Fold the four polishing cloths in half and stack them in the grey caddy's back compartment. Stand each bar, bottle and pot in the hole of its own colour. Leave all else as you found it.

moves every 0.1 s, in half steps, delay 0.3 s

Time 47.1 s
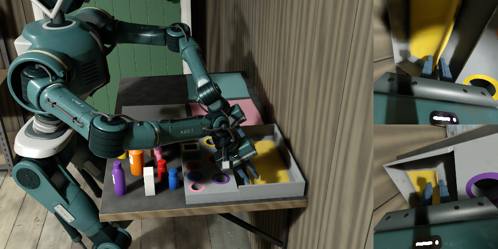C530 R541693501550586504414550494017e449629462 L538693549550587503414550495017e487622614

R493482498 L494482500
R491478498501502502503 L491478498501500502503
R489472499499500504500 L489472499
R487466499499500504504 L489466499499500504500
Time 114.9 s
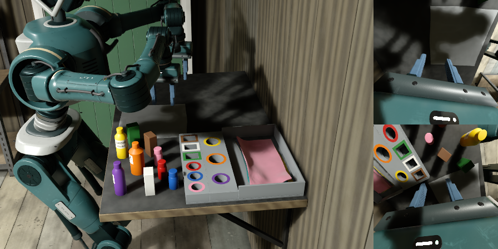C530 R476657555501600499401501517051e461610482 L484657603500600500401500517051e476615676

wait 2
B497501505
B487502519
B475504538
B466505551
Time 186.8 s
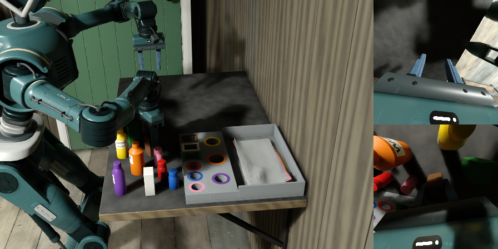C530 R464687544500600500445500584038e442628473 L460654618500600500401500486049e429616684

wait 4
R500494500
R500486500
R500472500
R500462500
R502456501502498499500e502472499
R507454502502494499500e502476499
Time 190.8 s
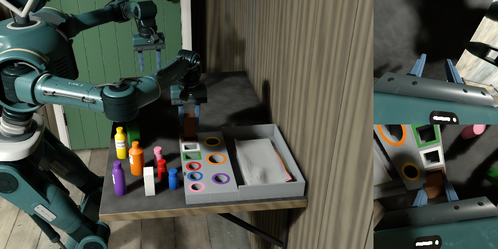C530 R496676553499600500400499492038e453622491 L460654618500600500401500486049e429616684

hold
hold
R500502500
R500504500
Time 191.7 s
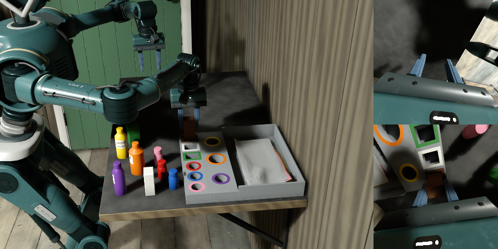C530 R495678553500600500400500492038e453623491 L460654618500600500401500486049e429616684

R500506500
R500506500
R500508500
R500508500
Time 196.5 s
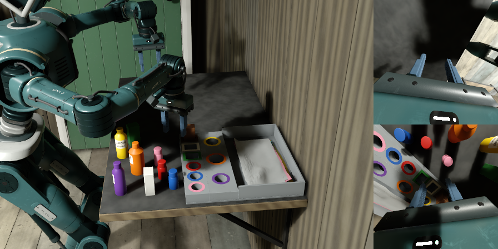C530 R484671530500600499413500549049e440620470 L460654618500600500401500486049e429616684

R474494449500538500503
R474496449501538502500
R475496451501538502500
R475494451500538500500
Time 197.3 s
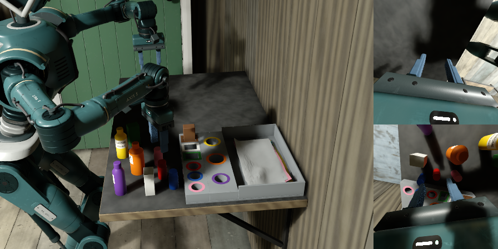C530 R473668509500600500453500588052e422620454 L460654618500600500401500486049e429616684

R482496463500528500500
R487498474500518500500
R492498484500512500500
hold
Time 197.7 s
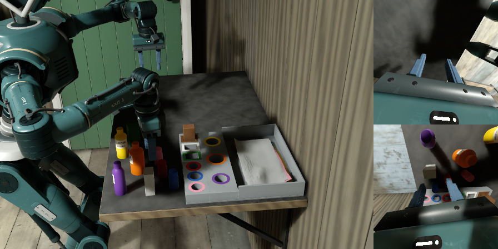C530 R468667499499600499478501598052e412619449 L460654618500600500401500486049e429616684

R499500496
R500500500
hold
hold
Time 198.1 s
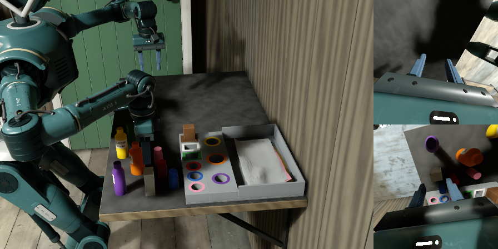C530 R466667495500600500488500599052e408619448 L460654618500600500401500486049e429616684

R500506500
R500514500
R502524501
R502532501
R502542501
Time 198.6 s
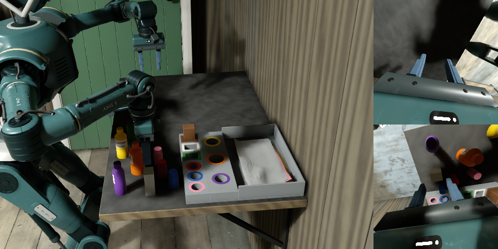C530 R466668495500600499488501599052e408619448 L460654618500600500401500486049e429616684

R502546501502502499500
R501548502
R500546500
R500538500
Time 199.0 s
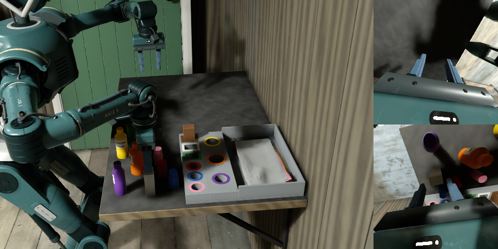C530 R467675495499600499488500599052e408620448 L460654618500600500401500486049e429616684

R500532500
R500524500
R500516500
hold
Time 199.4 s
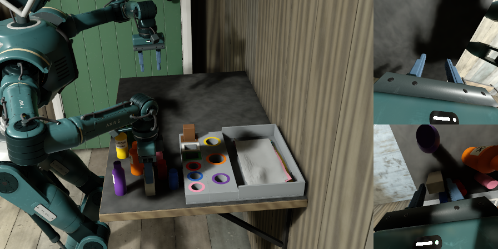C530 R467684495499600500489500599052e408622448 L460654618500600500401500486049e429616684

hold
hold
R500500500500500500495
hold
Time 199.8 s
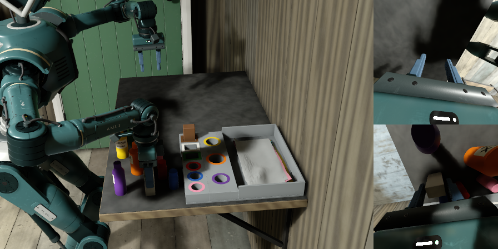C530 R467687495500600500489500599052e408623448 L460654618500600500401500486049e429616684

R500500500500500500495
hold
R500500500500500500495
hold
R500500500500500500495
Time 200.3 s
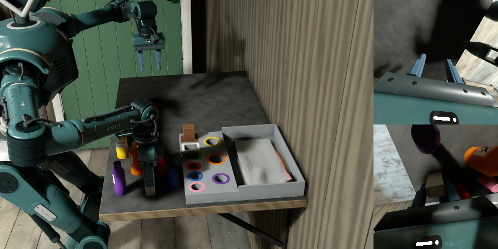C530 R467687495500600500489500599043e408623448 L460654618500600500401500486049e429616684

hold
hold
hold
hold
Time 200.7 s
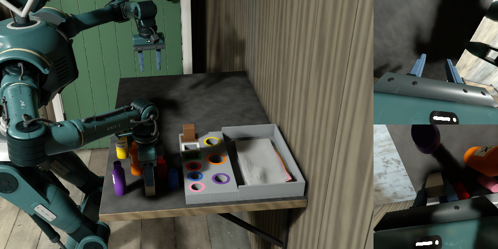C530 R467687495500600500489500599038e408623448 L460654618500600500401500486049e429616684

hold
R500500500500500500505
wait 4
R500494500
R500486500
R500472500
R500460500
R500450500
R501444502498498501500
R503448503498496501500e509486502
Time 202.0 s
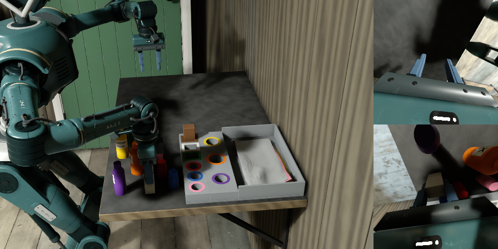C530 R467684495500600500489500599038e408623448 L460654618500600500401500486049e429616684

R506454509500492500500e513488503
R510468516500484500500e520492505
R517478525500476500500e532496512
R523488533500468500500e538498517
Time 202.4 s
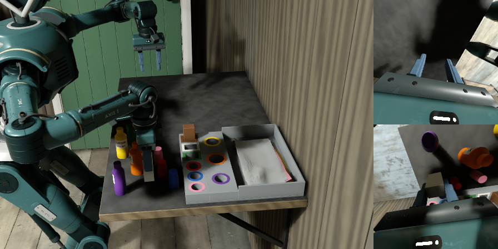C530 R467673495500600499487501599038e409620448 L460654618500600500401500486049e429615684

R524496537500464500500e542500520
R524500537500462500500e540500518
R525500539500462500500e541498522
R527500538500462500500
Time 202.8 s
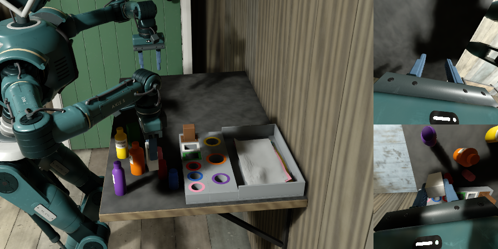C530 R470668500500600499471500596038e414619450 L460654618500600500401500486049e429616684

R527500538500462500500
R527500538500462500500
R527498538500462500500
R527498538500462500500
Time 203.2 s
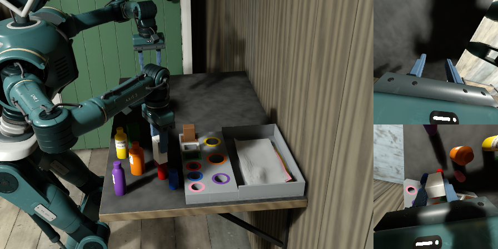C530 R475668508499600499446500584038e423619455 L460654618500600500401500486049e429616684

R527500538501462498500
R525500539501462498500
R525500539500462500500
R527500538500462500500
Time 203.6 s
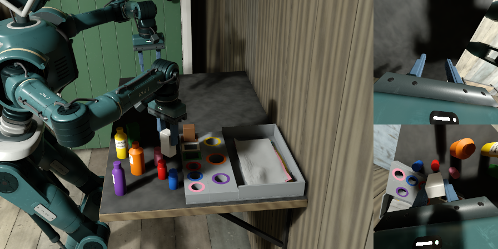C530 R481668517499600499425500566038e431620461 L460654618500600500401500486049e429616684

R527500540500462500500
R525498539500462500500e532494535
R525498539500462500500e530492536
R527498538500462500500e528494536
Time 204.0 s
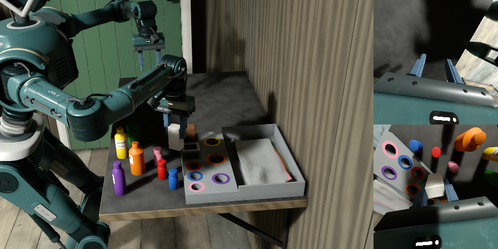C530 R486668525500600499409500542038e438620468 L460654618500600500401500486049e429616684

R527500538500462500500
R521506534502466499500
R518514528502472499500
R513520519499482498500
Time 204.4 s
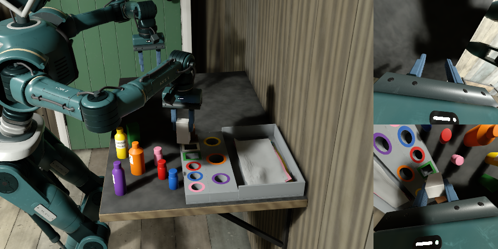C530 R492668533499600499401499515038e445619476 L460654618500600500401500486049e429616684

R507524511499490498500
R503520505500494500500
R501514502
R500506500
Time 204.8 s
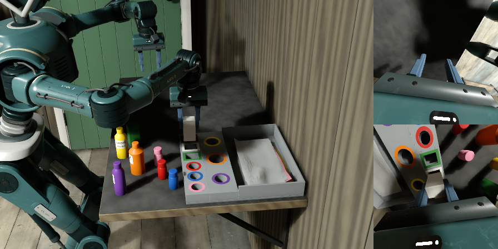C530 R496671539500600499400499494038e448620482 L460654618500600500401500486049e429616684

hold
hold
R500500500
hold
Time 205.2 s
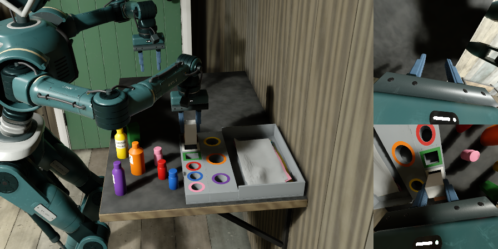C530 R496674540499600499400499492038e449622482 L460654618500600500401500486049e429616684

R500502500
R500506500
R500508500
R500508500
R500506500
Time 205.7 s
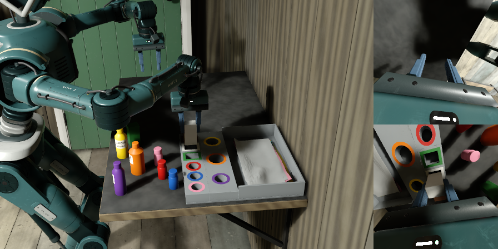C530 R496675540500600499400499492038e449622482 L460654618500600500401500486049e429616684

R500506500
R500508500
R500508500
R500508500
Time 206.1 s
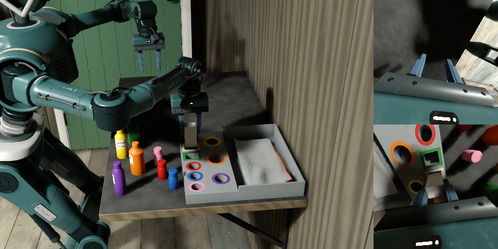C530 R496676540499600499400499492038e449623482 L460654618500600500401500486049e429616684

R500510500
R500510500
R500510500
R498510501
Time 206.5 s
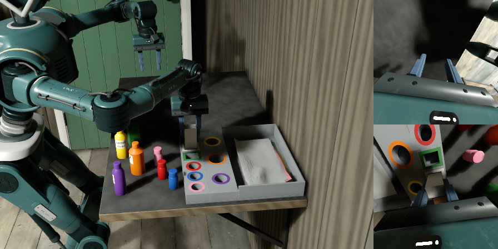C530 R496678540500600499400499492038e448624482 L460654618500600500401500486049e429616684

R498510501
R500510500
R502510499
R500508500
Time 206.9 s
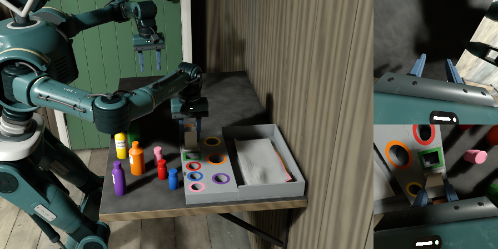C530 R496681540499600499400499492038e448625482 L460654618500600500401500486049e429616684

R500508500
R500510500
R500510500
R500508500
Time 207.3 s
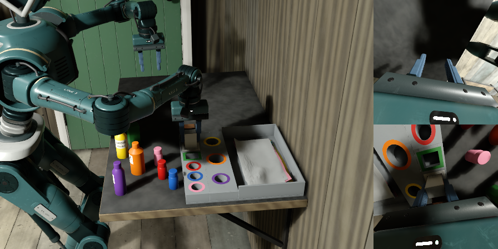C530 R496683540500600499400499492038e448626482 L460654618500600500401500486049e429616684

R500508500
R500506500
R500504500
R500506500
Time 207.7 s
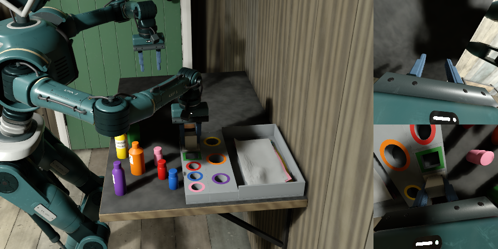C530 R496685540500600499400499492038e448627483 L460654618500600500401500486049e429616684

R500500500
hold
hold
hold
hold
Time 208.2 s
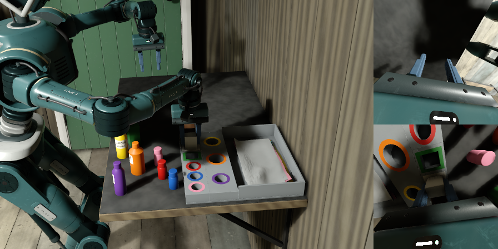C530 R496685540500600499400500492038e448627483 L460654618500600500401500486049e429616684

hold
R500500500500500500511
hold
hold
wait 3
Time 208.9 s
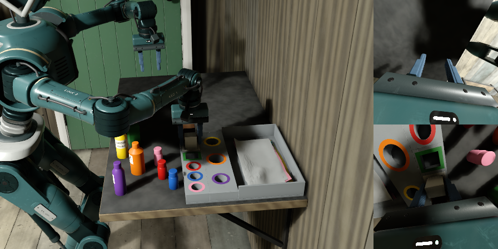C530 R496685540500600499400500492049e448627482 L460654618500600500401500486049e429616684

R500494500
R500486500
R500474500
R498466501
R492458502
R485456506502498499500
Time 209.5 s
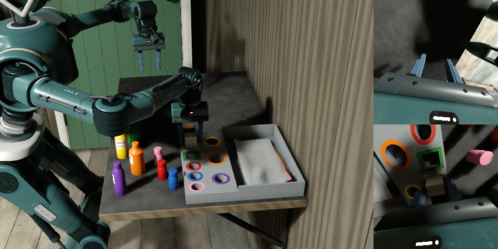C530 R496684540500600499400500492049e448627482 L460654618500600500401500486049e429616684

R470462512502494499500
R456472520500492500500
R441478526498488501500
R428486531501486502500
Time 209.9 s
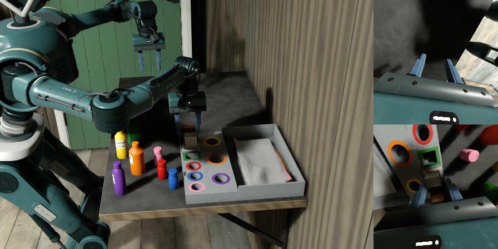C530 R494675541500600500400500491049e448623481 L460654618500600500401500486049e429616684

R420490535501484502500e496494493
R418492536501484502503e499492498
R420490535500484500500
R420492535500486500500
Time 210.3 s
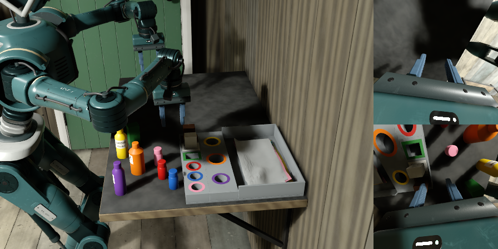C530 R480671547500600500402500482049e447622480 L460654618500600500401500486049e429616684

R420490535500486500500
R422492535499484502500
R431492530501486502500
R443492525501490502500
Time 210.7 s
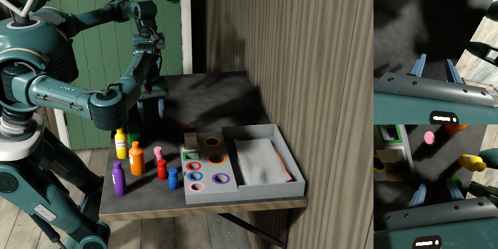C530 R464669554500600500404500471052e447621480 L460654618500600500401500486049e429616684

R459494517500492500500
R476498510500494500500
R489500505
hold
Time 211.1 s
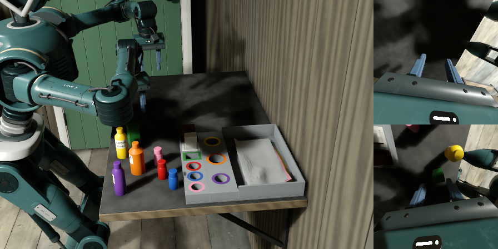C530 R450667560500600500407500463052e450621485 L460654618500600500401500486049e429616684

hold
R500500500
hold
R500506500
R501512502
R502524501
